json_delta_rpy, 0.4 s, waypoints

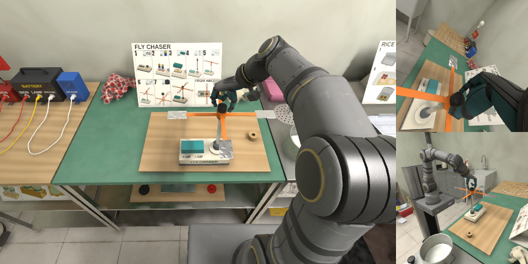R 462 88 284, -1 -1 -100, 49 87 -2, 21, tips 13 16 105, 13 63 105, 5 36 62. Base. Head 1 50. Camera 16 160 698, 64 1 -77, 1 -100 0

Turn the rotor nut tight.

{"arm": {"position": {"x": 0.7, "y": 0.2, "z": 0.3}, "rotation": {"roll": 0.6, "pitch": -0.6, "yaw": 53.6}, "grip": 0.26, "thumb": {"thumb_x": 0.0, "thumb_y": 0.2, "thumb_z": 0.0}, "index": {"index_x": 0.0, "index_y": 0.3, "index_z": -0.7}, "middle": {"middle_x": 0.0, "middle_y": 0.2, "middle_z": 0.4}}, "head": {"pan": -0.1, "tilt": 0.0}}
